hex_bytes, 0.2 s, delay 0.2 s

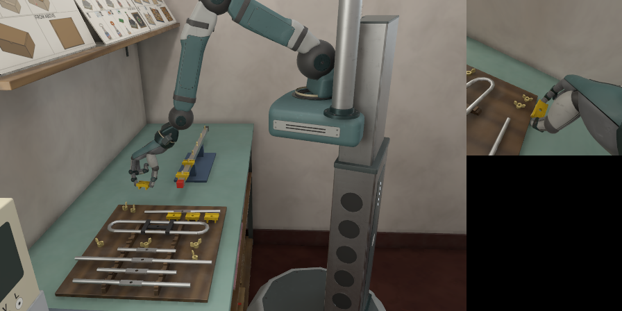R -296 536 1082, -7 96 -27, -97 0 24, 22, tips 15 21 124, 16 71 126, 6 44 65. Base. Camera 623, -1 39 92, 100 3 0

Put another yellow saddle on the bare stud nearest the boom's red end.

5807D16D87B07FF936EC780080080080080080080080D7EC800800800
